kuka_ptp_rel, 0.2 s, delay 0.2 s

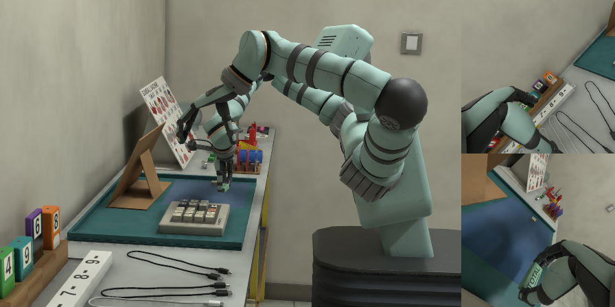R joints 130 57 -115 116 -115 116 -46, 458 -220 73, 0 1 -100, -15 -99 -1, 44, tips 13 10 105, 18 66 105, 4 66 105. L joints 52 129 -9 115 140 -81 54, 438 349 317, 0 0 -100, -100 0 0, 81, tips 13 10 103, 18 -89 104, 3 -90 105. Torso joints 137. Base. Camera 270 1816 616, 8 -97 -22, -100 -9 3

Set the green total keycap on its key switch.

R: PTP_REL {A1 -0.12, A2 -6.14, A3 1.99, A4 -3.67, A5 0.70, A6 0.01, A7 -0.37}
R: GRIP(29.0)
L: PTP_REL {A1 0.04, A2 0.13, A3 0.11, A4 0.11, A5 0.09, A6 -0.02, A7 0.11}
